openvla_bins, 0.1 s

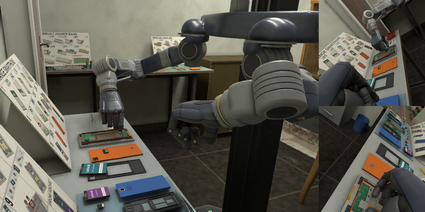R -143 85 900, 2 95 31, 33 29 -90, 9, tips 18 30 106, 18 64 108, 7 44 74, -10 40 65, -22 40 58. L 58 81 552, -26 81 52, 62 55 -56, 0, tips 21 -44 80, 17 -48 124, 6 -44 75, -10 -40 66, -22 -39 60. Base. Camera 380, 3 -95 -30

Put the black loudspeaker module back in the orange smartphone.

127 129 122 128 148 133 20 128 128 128 128 128 128 128 128 128 128 128 128 128 128 128 128 128 128 128 128 128 0 128 128 128 128 128 128 128 128 128 128 128 128 128 128 128 128 128 128
